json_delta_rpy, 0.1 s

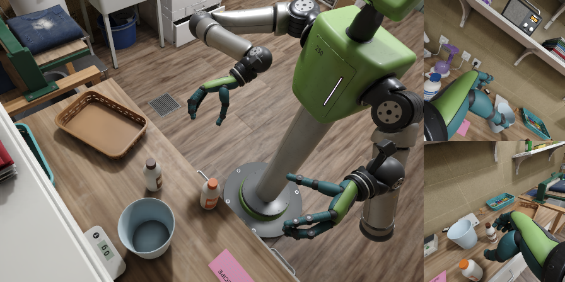R 523 -7 285, 50 58 -65, 79 -61 6, 58, tips 15 10 125, 21 84 126, 4 84 125, -12 85 122, -27 87 110. L 494 315 378, 76 -60 -27, -64 -76 -13, 96, tips 15 12 123, 21 -106 124, 4 -106 125, -13 -107 122, -28 -104 102. Camera 785 410 913, -32 -45 -83, -89 45 10

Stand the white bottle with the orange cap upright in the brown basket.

{"right": {"position": {"x": 1.0, "y": 20.5, "z": -11.6}, "rotation": {"roll": -0.7, "pitch": 1.0, "yaw": 0.3}, "grip": 0.62}}
